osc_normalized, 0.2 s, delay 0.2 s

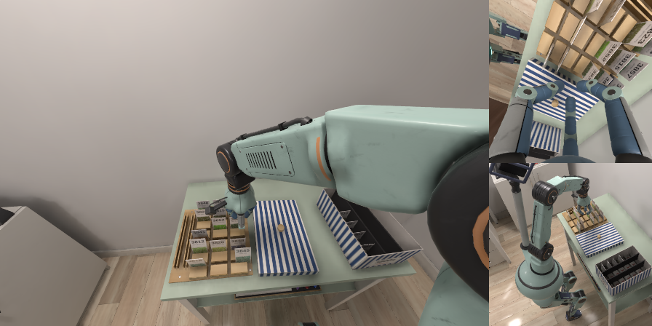R 354 191 150, 0 -1 -100, 100 0 0, 24, tips 0 -20 147, 17 10 147, -17 10 146. Base. Camera 63 203 622, 77 -6 -64, -8 -100 0

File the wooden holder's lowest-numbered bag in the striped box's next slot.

[-0.034, 0.311, -0.071, 0.000, 0.000, 0.000, 0.67, 0.000, 0.000, 0.000, 0.000, 0.000, 0.000, 0.000, 0.000, 0.000, 0.000, 0.000, 0.000]
